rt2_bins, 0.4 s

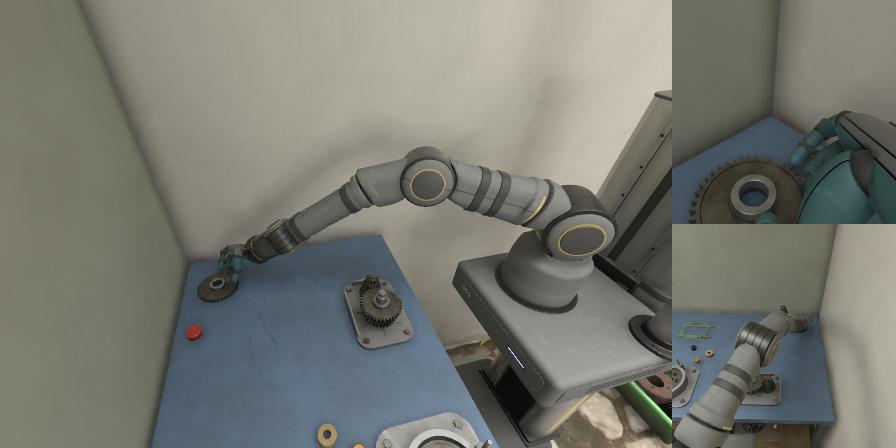R 704 -250 34, 59 21 -78, 34 -94 0, 29, tips 13 11 91, 13 68 91, 5 37 62. Base. Camera 554 322 586, -18 -78 -60, -97 23 -1

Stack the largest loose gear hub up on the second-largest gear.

0 144 132 115 128 128 126 165 128 128 128 128 128 128 128 128 128 128 128 128
